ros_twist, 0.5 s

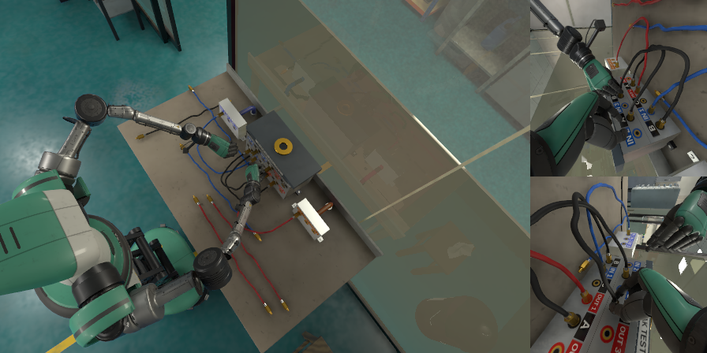R 699 -13 131, 80 -1 -60, 2 100 0, 0, tips 18 36 125, 18 56 126, 6 45 63, -10 43 56, -22 42 51. L 648 138 178, 81 0 -59, 0 100 0, 6, tips 15 -32 124, 15 -63 126, 7 -43 74, -10 -40 66, -21 -39 60. Base. Camera 326 -355 1354, 28 24 -93, 81 -58 9

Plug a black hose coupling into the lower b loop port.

right_twist: {linear: {x: -0.041, y: 0.017, z: -0.006}, angular: {x: 0.00, y: 0.00, z: 0.00}}
right_gripper: {position: 0.000}
right_thumb: {thumb_x: 0.000, thumb_y: 0.000, thumb_z: 0.000}
right_index: {index_x: 0.000, index_y: 0.000, index_z: 0.000}
right_middle: {middle_x: 0.000, middle_y: 0.000, middle_z: 0.000}
right_ring: {ring_x: 0.000, ring_y: 0.000, ring_z: 0.000}
right_little: {little_x: 0.000, little_y: 0.000, little_z: 0.000}
left_twist: {linear: {x: 0.000, y: 0.000, z: 0.000}, angular: {x: 0.00, y: 0.00, z: 0.00}}
left_gripper: {position: 0.006}
left_thumb: {thumb_x: 0.000, thumb_y: 0.000, thumb_z: 0.000}
left_index: {index_x: 0.000, index_y: 0.000, index_z: 0.000}
left_middle: {middle_x: 0.000, middle_y: 0.000, middle_z: 0.000}
left_ring: {ring_x: 0.000, ring_y: 0.000, ring_z: 0.000}
left_little: {little_x: 0.000, little_y: 0.000, little_z: 0.000}
cmd_vel: {linear: {x: 0.002, y: 0.000}, angular: {z: -0.001}}
